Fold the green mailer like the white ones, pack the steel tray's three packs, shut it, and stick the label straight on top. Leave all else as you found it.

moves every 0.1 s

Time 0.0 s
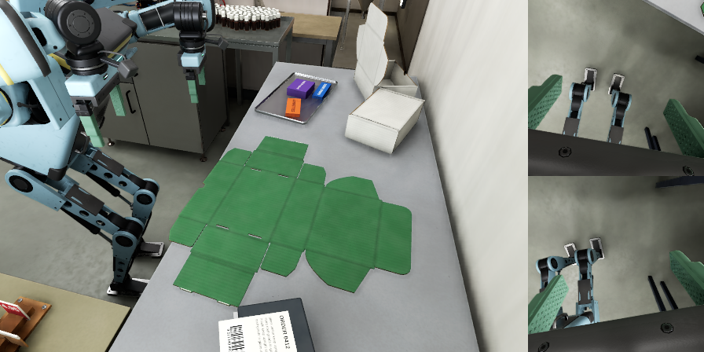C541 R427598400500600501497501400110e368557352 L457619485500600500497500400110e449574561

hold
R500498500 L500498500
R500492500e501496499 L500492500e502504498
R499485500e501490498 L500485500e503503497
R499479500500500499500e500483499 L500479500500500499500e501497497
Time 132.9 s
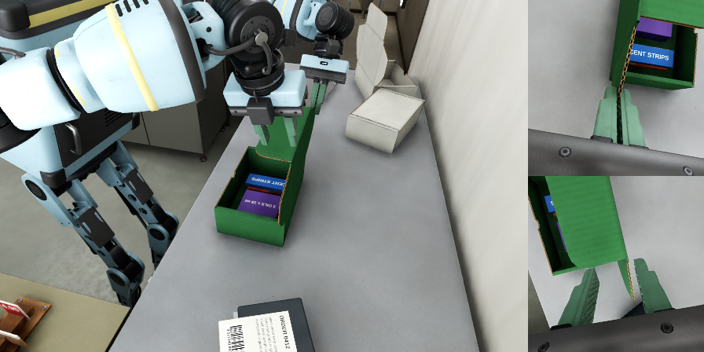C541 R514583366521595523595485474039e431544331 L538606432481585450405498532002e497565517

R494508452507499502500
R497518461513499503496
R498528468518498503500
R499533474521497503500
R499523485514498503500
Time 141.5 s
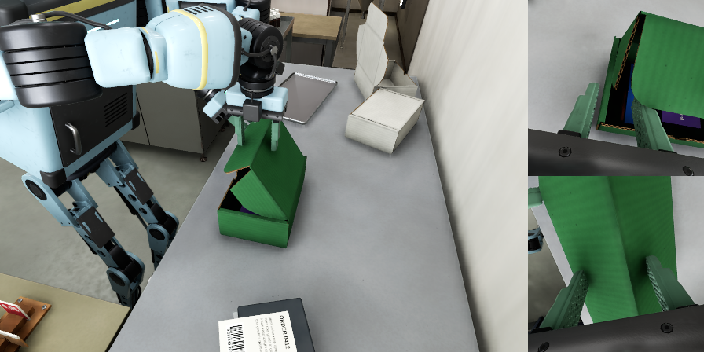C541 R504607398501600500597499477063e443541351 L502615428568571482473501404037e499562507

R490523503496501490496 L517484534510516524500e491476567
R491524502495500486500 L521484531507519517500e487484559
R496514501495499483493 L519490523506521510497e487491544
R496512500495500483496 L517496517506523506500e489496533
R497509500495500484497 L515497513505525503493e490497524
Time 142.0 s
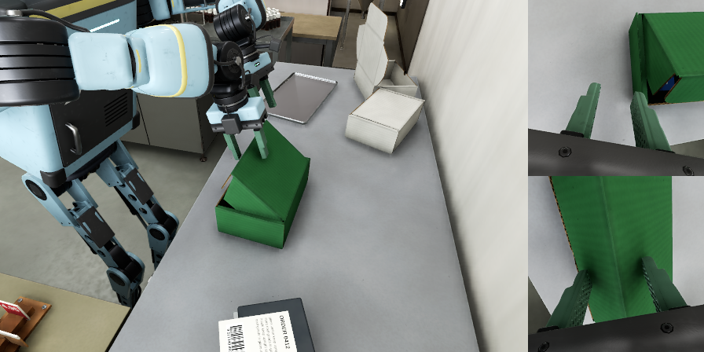C541 R501615399525597493594474477055e439538345 L510609442539589476444502417034e492555534

R498509500496500486500 L513499511505527503500
R499508500496500487500 L511498508505527502496
R499509501496500489497 L508500505505527502500
R499507500497500491500 L506500503503522502500
L503500501501511501500
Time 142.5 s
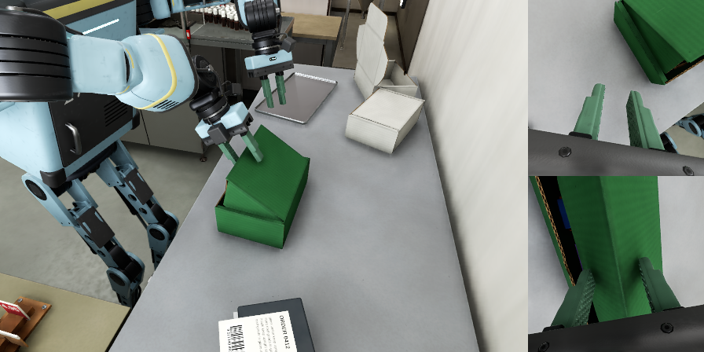C541 R500619399550585487583448480048e439538345 L516608447519593468410503457025e489555540

hold
hold
R499504502499503497500
R498508504498506493505
R496511505498505494500
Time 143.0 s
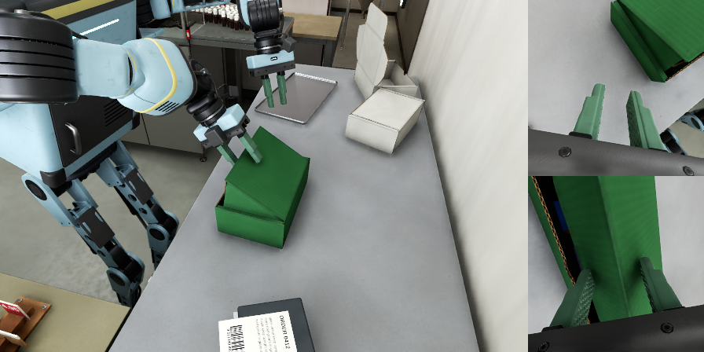C541 R499621399555582484579443477053e440539346 L516608447518593468409503459025e489555540

R496510505499502497507e506504508
R495509504500500500500
R494508503501500504511
R492506503504500511500
R491506503506500516505
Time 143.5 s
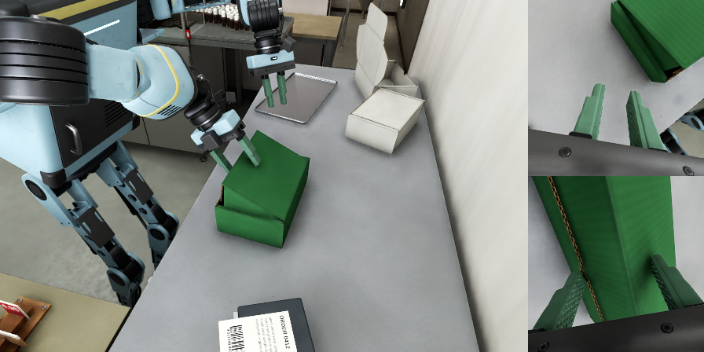C541 R496625401551584483581447475072e441541348 L516608447518593468409504459025e489555540

R491507503506500516500
R492508503505500513500
R494510503504500510500
R495512502503500508500
R497511501502500506500
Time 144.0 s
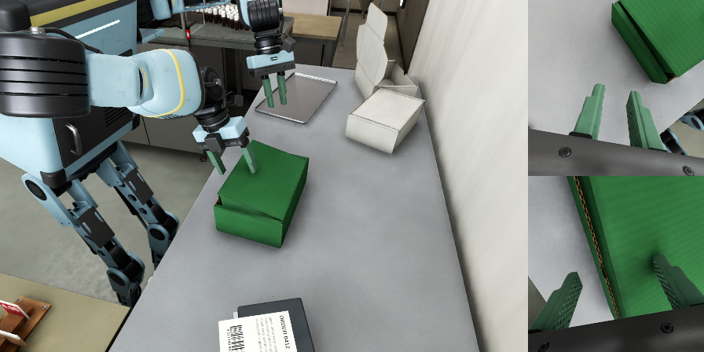C541 R492629402531595490590468471078e442544346 L516608447518593468409503459025e489555540

R498511501502500505503
R499511500e502505502
R500512500501500502500
R501509500
hold
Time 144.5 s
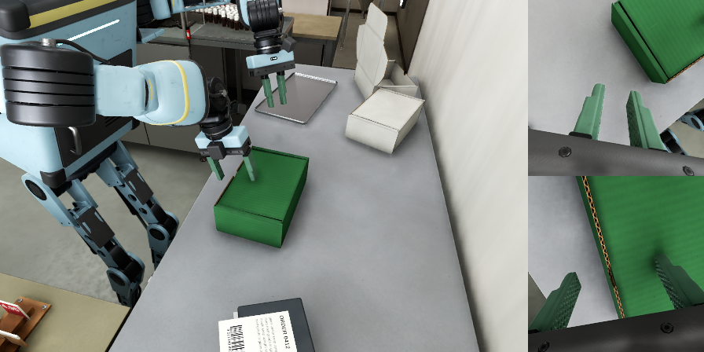C541 R491634403526596492592473471081e442547347 L516608447518593468409504459025e489555540

R501498499501499502500
R503490499501499503494
R505477498501500503500
R504469496501500503484 L500500500
R501472485500500499500
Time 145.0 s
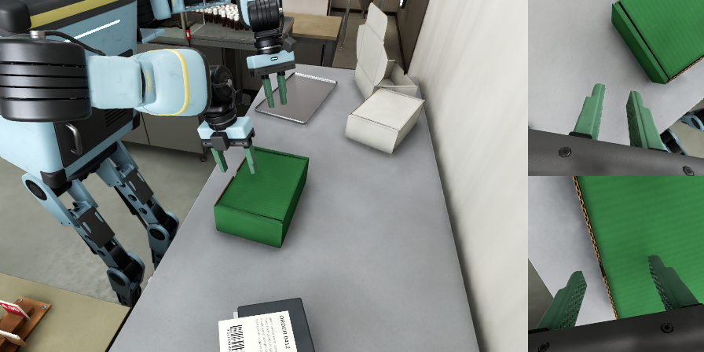C541 R493626402521597493593478471062e441544346 L516608447518593468409503459025e489555540

R498477471498500494489e481482478 L500501500501500500497
R496481452496499488500e470481467 L500500498501501500500
R494482438495499484489e459484458 L500501495500503500500
R492484431495499483500e451491454 L499503488500507500494
R491488429494499482490e446500454 L498505481501513501488
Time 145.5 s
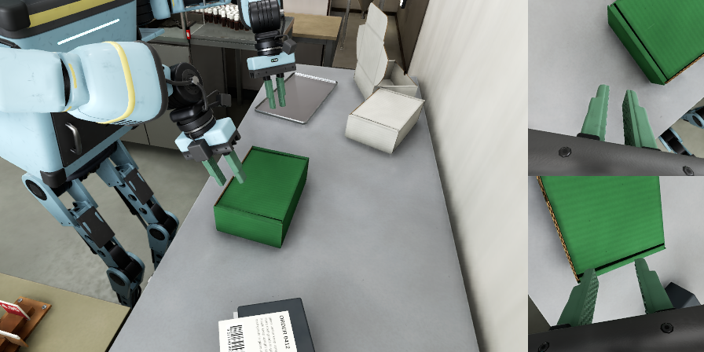C541 R491615375543590488586456474040e423536326 L516609445516593468407504464016e490555538

R491491430494499482500e443507458 L498507472502519501500
R491492433494499483500 L498508464502524501497
R490496437494499484500e441526467 L498510458502529501500e513503456
R489502441494499485497e442535473 L498511457502530502495e511505452
R488505442495499485500e443533480 L498510461502528502500e508507454
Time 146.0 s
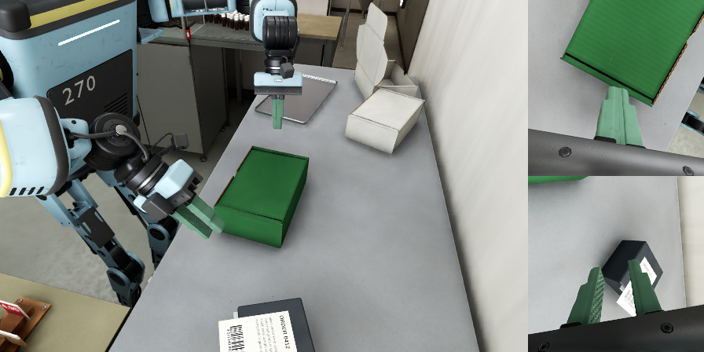C541 R487613340569571482568429482027e392546305 L515614425498595468401501510000e497558518

R487506444495499485500e445528487 L498507469501522501500
R485512446495499486500e451528493 L498505484501512500500
R484513448495499486500e455525497 L499501495500504499500
R484516452495500487500e463523500
R485518457496500488497e472522502
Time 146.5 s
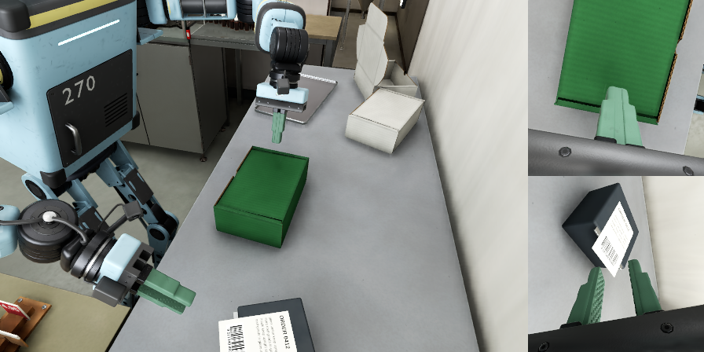C541 R480619312585549479547413488027e367561301 L515616417491595471405500531000e499559507

R489513468497499491500e481513502
R494508485498499496500
hold
R501499501 L501499501
hold
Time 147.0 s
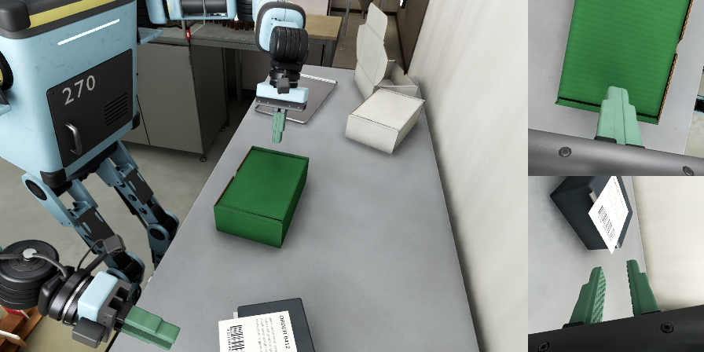C541 R478623303589541479540409491024e362564301 L515616417491595470405500531000e499559508

hold
hold
R509510500498501495500
R517519500497501490500
R520521501497501489500
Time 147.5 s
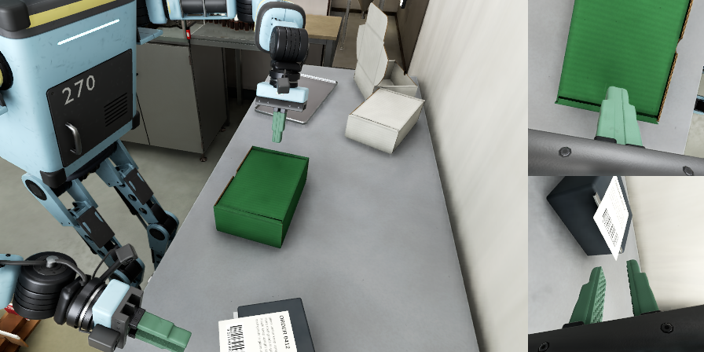C541 R483628303592531477531405493024e367568301 L515616417491595470405500530000e499559508

R521515502497500490500
R522510503498500493500
R523506504499500496500
R520503503499500498500
R516501502500500498500
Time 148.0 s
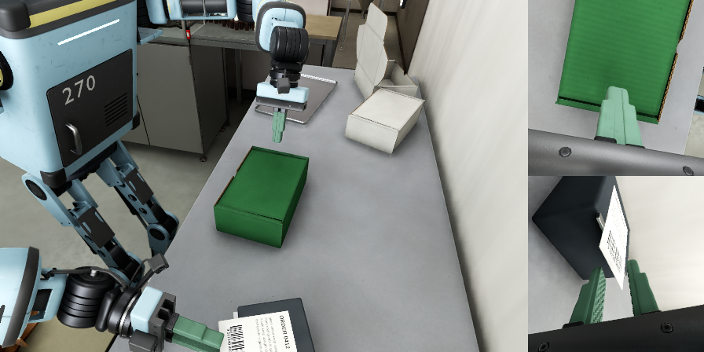C541 R494632305595521477521402496024e379576303 L515616417491595470405500530000e499559508

R509501501
hold
hold
R500500501499500500476
hold
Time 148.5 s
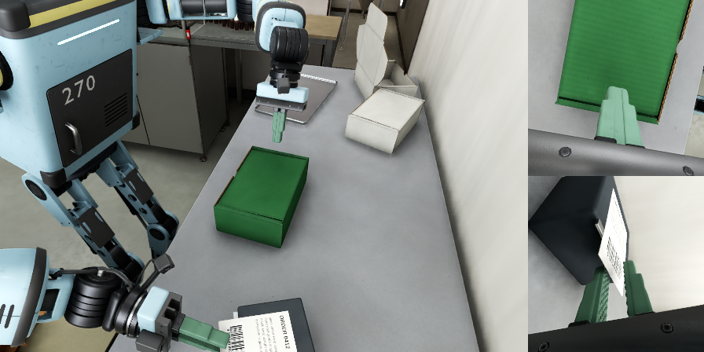C541 R496632306595520477520402496010e381577303 L515616417491595470405500531000e499559508

hold
hold
hold
hold
R498500499e500494499
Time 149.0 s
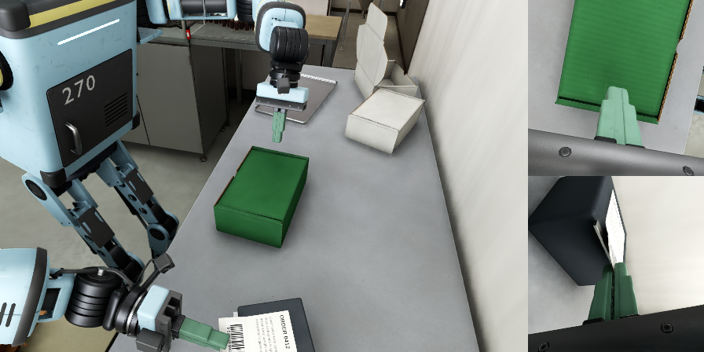C541 R496631306595519477519402498000e381577303 L515616417491595470405500530000e499559508

R497496499
R495491499
R494487499
R491480499
R489475499
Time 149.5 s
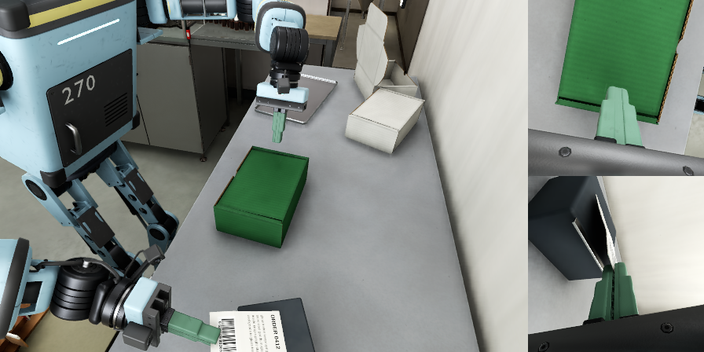C541 R492624305595520477520402496000e377573302 L515616417491595470405500531000e499559507

R489474499
R493476504501498500500
R502479525500492500500
R510483548500486500500
R514486565500480500500e511494499
